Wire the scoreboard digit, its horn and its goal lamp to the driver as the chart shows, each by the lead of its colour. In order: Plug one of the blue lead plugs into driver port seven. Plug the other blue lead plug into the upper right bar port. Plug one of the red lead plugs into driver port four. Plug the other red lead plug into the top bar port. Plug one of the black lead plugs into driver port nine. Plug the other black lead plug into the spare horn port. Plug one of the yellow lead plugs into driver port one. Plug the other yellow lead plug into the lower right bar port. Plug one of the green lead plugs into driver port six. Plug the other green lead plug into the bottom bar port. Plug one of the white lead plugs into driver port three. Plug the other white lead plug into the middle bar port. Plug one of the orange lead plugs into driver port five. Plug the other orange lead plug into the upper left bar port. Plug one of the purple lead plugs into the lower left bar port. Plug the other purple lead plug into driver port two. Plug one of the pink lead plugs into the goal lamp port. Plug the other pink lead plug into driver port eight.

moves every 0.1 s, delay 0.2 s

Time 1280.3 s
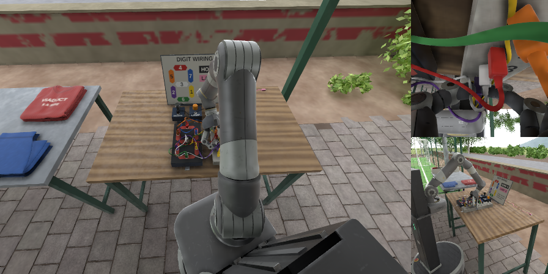C553 R519679361520572434597497526007t500482657i530626655m500512659r470625657e522557342 E474553

hold
hold
R500503500t500493502i500498502m500503499r500500499
R500500500t500491503m500514501
Rt500490503m500516501r500502498
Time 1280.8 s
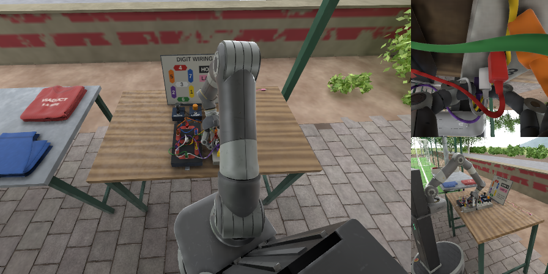C553 R519680361520572434597496525007t500482657i530626655m500512659r470624657e522557342 E474553

R500498500t500492501m500516501
R499488503t500495500m500511501
R498474506t500500499
R497460504t500503500m500504502
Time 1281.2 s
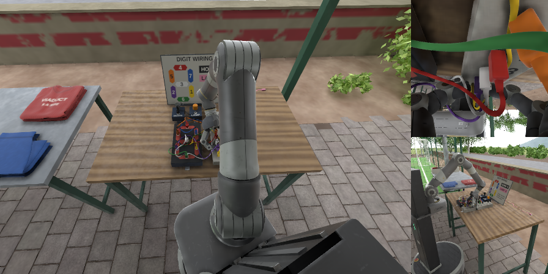C553 R519678361520572434597497526029t500473659i530625657m500526659r470623659e522556341 E474553

R496450500t500503500m500501502
R496447494m500495501
R497448491m500493500e503478472
R498454490m500493499
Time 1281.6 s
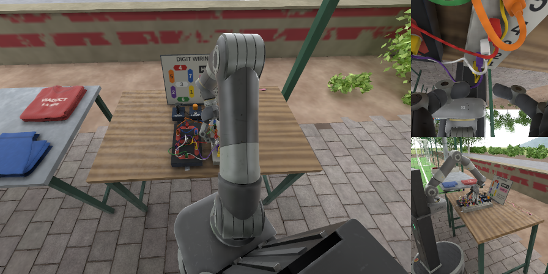C553 R518660362520572434597497525033t500474658i530624657m500531661r470623658e521546331 E474553

R498462490
R498470491
R499478493
R499488496
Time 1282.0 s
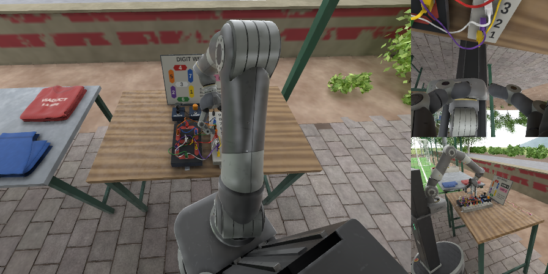C553 R517641358520572434597497525025t500474658i530624657m500523660r470623658e522539320 E474553

hold
hold
hold
B500500499
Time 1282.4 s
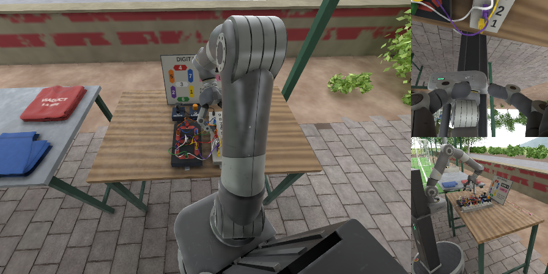C553 R517636356520572433597497525025t500474658i530624657m500523660r470623658e522538318 E474553

B504500492
B512500479
R501500502 B520499463
B527499450
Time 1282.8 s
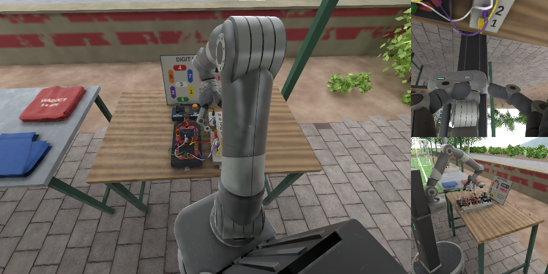C553 R517636357520572433597497526025t500474658i530624657m500523660r470623658e522538320 E474553

B532498442
R500501500 B535498435
B537498432
R501500500 B537498432
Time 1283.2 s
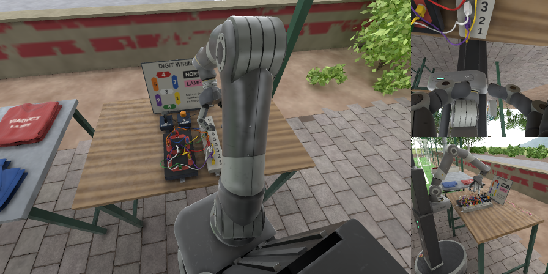C553 R517636357520572433597497526025t500474658i530624657m500523660r470623658e522538321 E474553

B536498434
B532498441
B526499452
B519499466
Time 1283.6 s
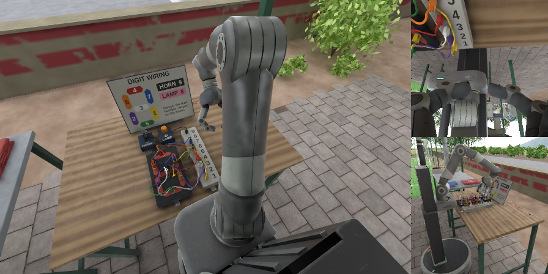C553 R517636356520572433597497525025t500474658i530624657m500523660r470623658e522538320 E474553

B511499479
R499500499
hold
hold
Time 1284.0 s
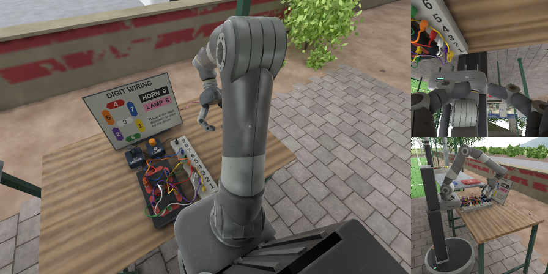C553 R517636356520572433597497525025t500474658i530624657m500523660r470623658e522538318 E474553

hold
R500503513502493501500 B500500500
R500505527504486501500
R499508539505480502500
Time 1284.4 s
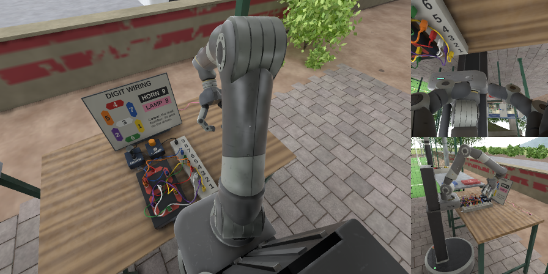C553 R517636357521572434596497527025t500474658i530624657m500523660r470623658e521539319 E474553

R500510547506475503500
R501511552506471504500r500502498
R501511555507470505500
R501512556507469506500
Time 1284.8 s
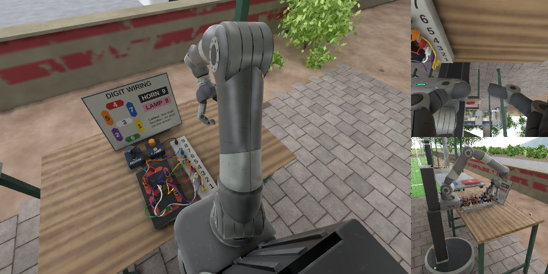C553 R517640376538578450582497557025t500475658i530624657m500523660r470623658e517544327 E474553

R501512556506469507500
R501512557505469507500e506510513
R501512558505469508500
R502513557504469509500
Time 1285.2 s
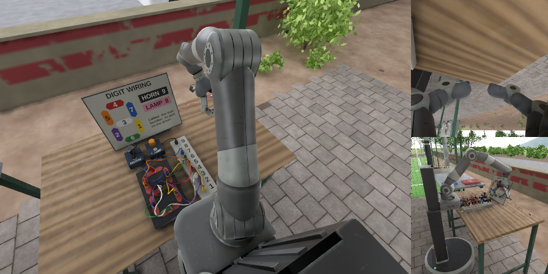C553 R518646402547585476548498588024t500475658i530624657m500523660r470623659e517549334 E474553

R502513557503469508500
R501514559502470507500
R500515561502471505500
R500517561503475501500
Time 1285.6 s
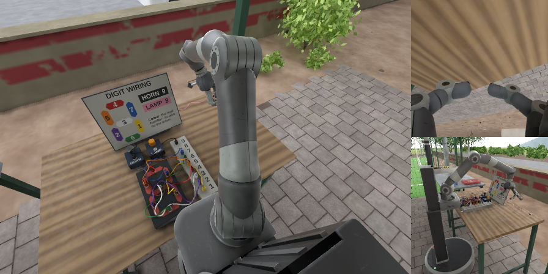C553 R519652428542591501503498600024t500475658i530624657m500523660r470623659e521556341 E474553

R498518560504478497500e498536528
R495521560506482493500
R492524557508486490500
R488528550510489488500
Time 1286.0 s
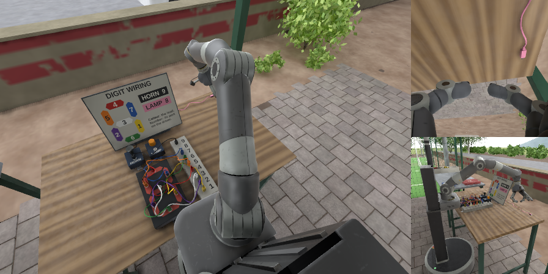C553 R518659455539590517467496594024t500475658i530624657m500523660r470623659e519573354 E474553

R487533542511492487500
R490535531511494488500
R493534521510495490500
R496529512507496493500
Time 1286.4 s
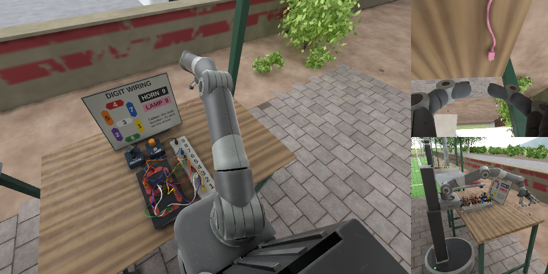C553 R513672476551579534453492588024t500475658i530624657m500523660r470623659e507593362 E474553

R498524506504498496500
R500515502503499498500
hold
hold
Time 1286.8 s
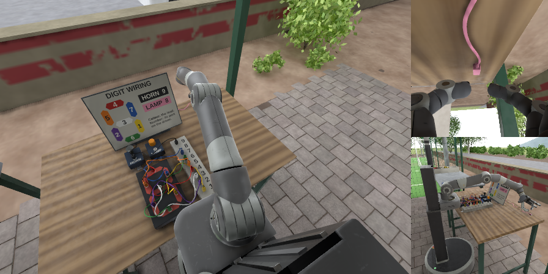C553 R512684481556571543448490585024t500475658i530624657m500523660r470623659e503601363 E474553

hold
R502505502500501500500
R505509503500502500500
R506513503
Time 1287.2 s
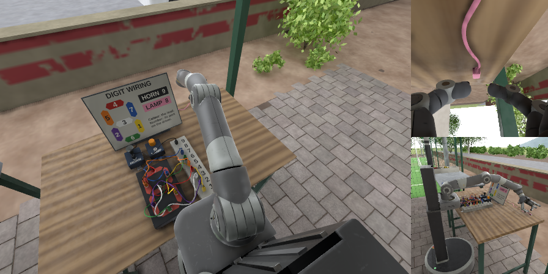C553 R512684481556570544448489585024t500475658i530624657m500523660r470623659e503602363 E474553

R506513503500501500500
R504512501
R502509501
R501504500500500500500
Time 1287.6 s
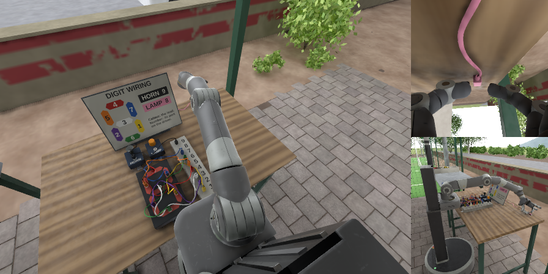C553 R515690482557570542450489586024t500475658i530624657m500523660r470623659e503608365 E474553

hold
hold
Rt500504500m500495500r500502498
hold
R500502501m500495500
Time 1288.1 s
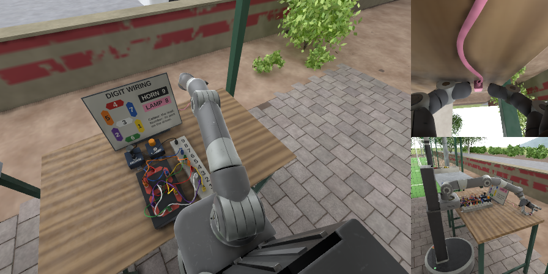C553 R515691482557570542450489586024t500475657i530624657m500523660r470623659e503608365 E474553

R500502501t500503501m500495500
Rt500503501m500495500
Rm500495500
Rt500504500m500495500
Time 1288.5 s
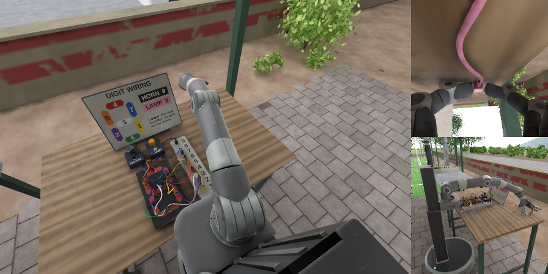C553 R515691482557570542450489586014t500479657i530624657m500516660r470622660e503609365 E474553

Rt500503498m500493496r500502498
Rt500512492i500497503m500479486r500499501
Rt500520486i500493506m500468474r500496504
Rt500522485i500491508m500466473r500493506
Rt500523486i500492506m500465474r500491507
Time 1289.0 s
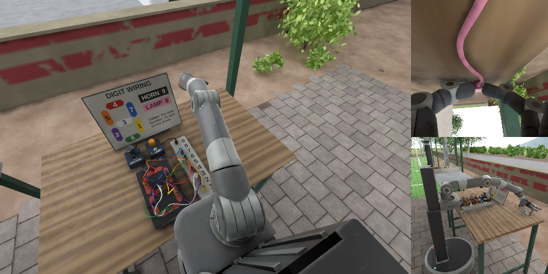C553 R515691482557570542450489586008t500481657i530623659m500513659r470621661e503609365 E474553

Ri500492506r500492506
Ri500493505m500465473r500494504
Rr500496503
Ri500509493r500513489
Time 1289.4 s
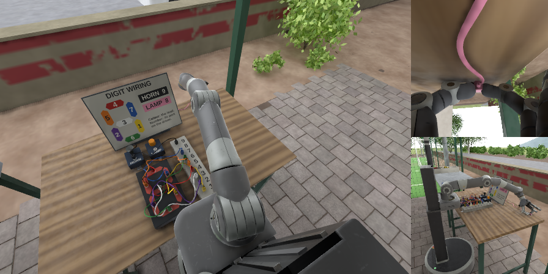C553 R515691483557570542450489586007t500482657i530610669m500513659r470611668e503609365 E474553

Ri500509493
Rr500510492
Ri500509493r500508493
Rr500508493
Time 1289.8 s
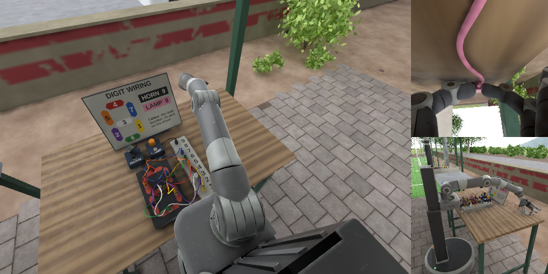C553 R515691483557570542450489586007t500482657i530610669m500513659r470617664e503609365 E474553

Ri500509493r500506494
Ri500508493
hold
hold
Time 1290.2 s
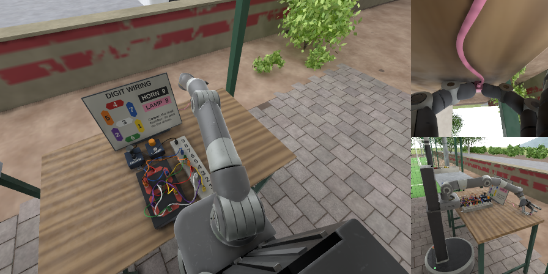C553 R515691483557570542450489586007t500482657i530616665m500513659r470623659e503609365 E474553

hold
R502492501
R504483502
R506473503499499499500
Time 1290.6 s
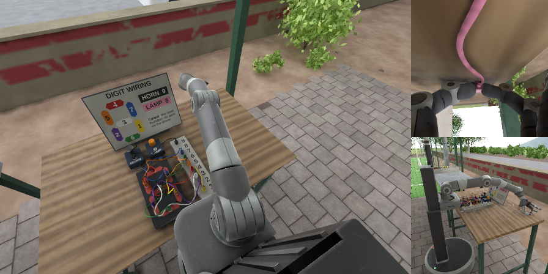C553 R515690482557570542450489586007t500482657i530616664m500513659r470621660e503608365 E474553

R507470503e508486499
R508466504498498499500
R509465504497497498500
R508464504498497498500
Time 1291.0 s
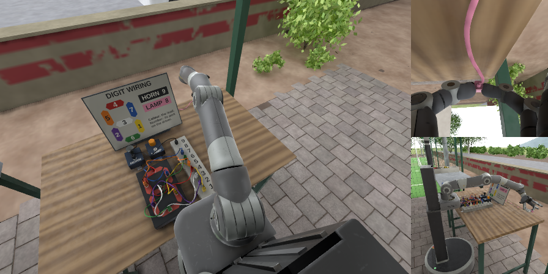C553 R518678484557571542448492585007t500482657i530616664m500513659r470621660e506602364 E474553

R508465504498498498500
R509464505497498498500
R508465505497497498500
R509465504497497499500
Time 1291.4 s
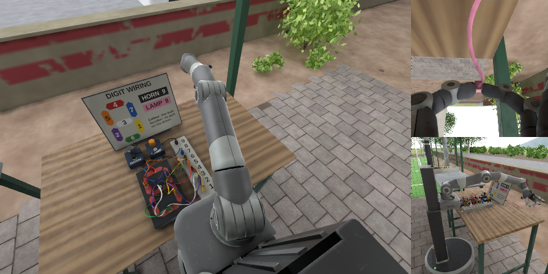C553 R522662486558570542444497583007t500482657i530616664m500513659r470621660e507597363 E474553

R510464502496498499500
R510465499496498500500
R511467495495497501500
R514468488495498502500
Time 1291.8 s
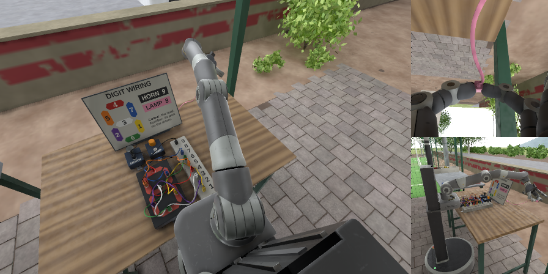C553 R526646487556572540441502580007t500482657i530616664m500513659r470621660e509595362 E474553

R516473482495499503500
R515478476494498503500
R515482472493498503500e522462483
R515487471492499504500
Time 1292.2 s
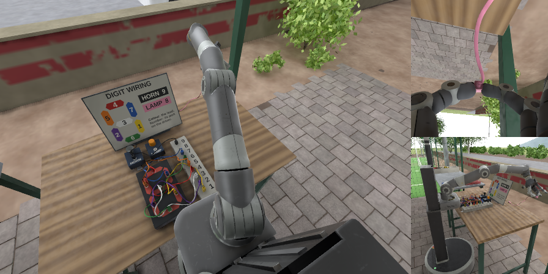C553 R533634479552577536437506578007t500482657i530616664m500513659r470621660e516579357 E474553

R514492473492500505500
R511495476493500505500
R508497478494500504500
R508498481495500504500
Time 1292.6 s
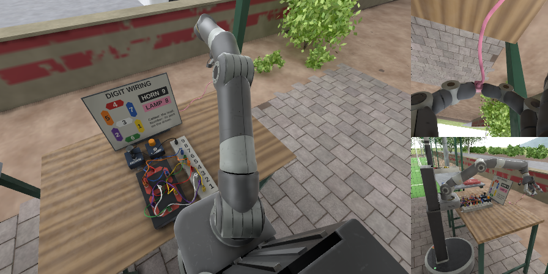C553 R538629467546584528435510576007t500482657i530616664m500513659r470621660e524567350 E474553

R507499485495501503500
R504499492497501502500
R500500498
R500500499499500500500
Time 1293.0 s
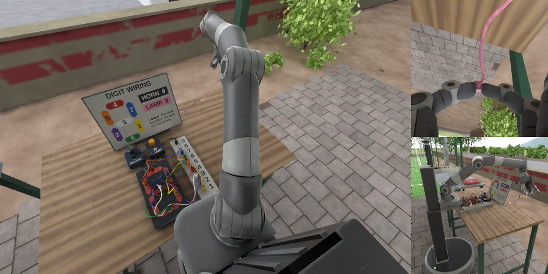C553 R541629461543588523435512575007t500482657i530616664m500513659r470621660e527563347 E474553

hold
hold
hold
R500500500
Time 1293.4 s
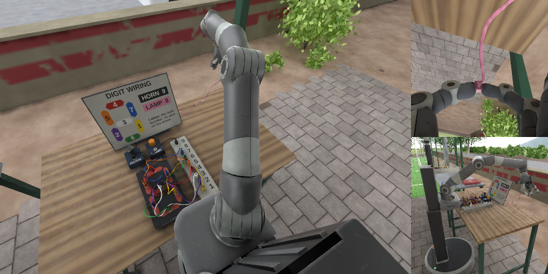C553 R541629460543588522435513575007t500482657i530616664m500513659r470621660e527563347 E474553

hold
hold
hold
hold
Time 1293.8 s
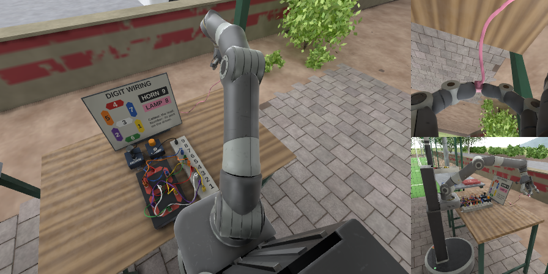C553 R541629460543588522435513575007t500482657i530616664m500513659r470621660e527563348 E474553

hold
R505498490497501503500
R511496479493501506500
R518494470490502508500
R520493465487503509500
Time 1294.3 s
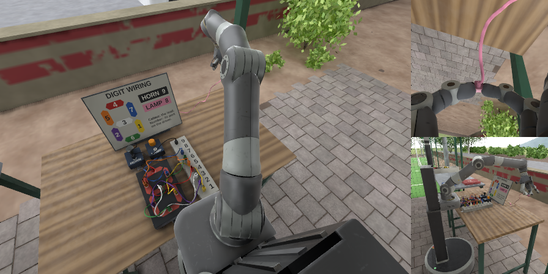C553 R542628457540590519435513575007t500482657i530616664m500513659r470621660e530561346 E474553

R521493460485504511500
R522493457485505512500e522495492
R523493456485505512500e522496493
R523494455484505512500e519498494
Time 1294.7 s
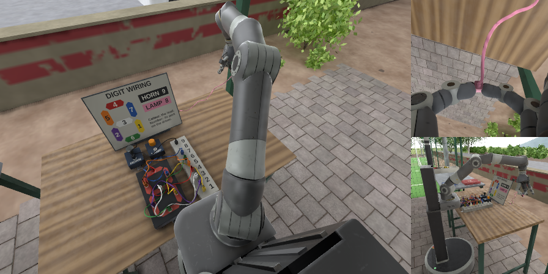C553 R551626440527596500436518575007t500482657i530616664m500513659r470621660e538557341 E474553

R520494455484505512500e518499495
R520494455484506512500
R520494454484506512500
R518495454484506512500
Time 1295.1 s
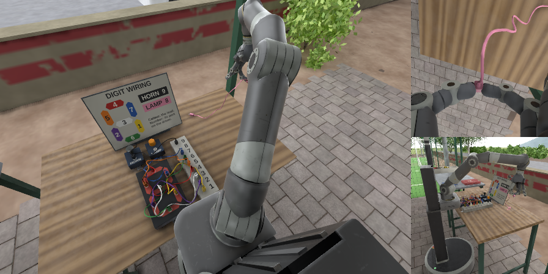C553 R559623420508597477438523575007t500482657i530616664m500513659r470621660e546555337 E474553

R516495453484506512500
R515495452484507511500
R513496451485507511500
R510497451486508511500
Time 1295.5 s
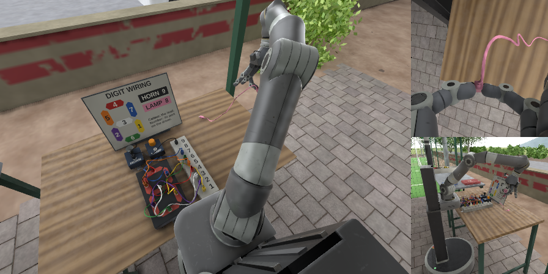C553 R567620399488589456439529574007t500482657i530616664m500513659r470621660e552553333 E474553

R506498450488508510500
R500499450491508509500
R490500452493509508500
R479501456494509507500
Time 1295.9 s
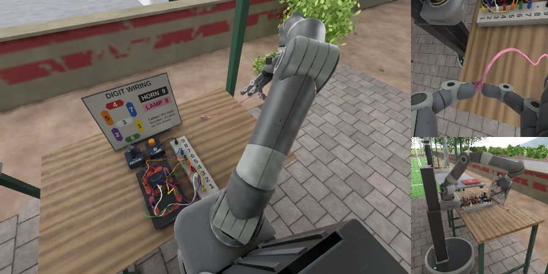C553 R570619377469577444443532576007t500482657i530616664m500513659r470621660e556547323 E474553

R467504467496509506500
R458507478498510506500
R454508488500510505500
R452508495502510503500
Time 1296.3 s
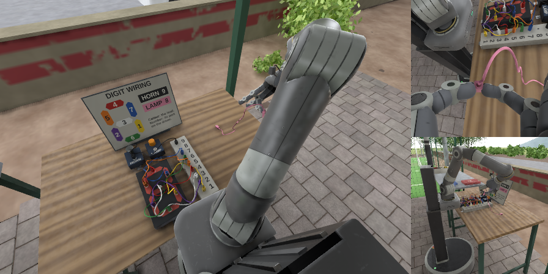C553 R558620360454569445451532581007t500482657i530616664m500513659r470621660e551539313 E474553

R451508497503511502500
R450509498504511502500
R451509498505511502500
R451508498505512502500
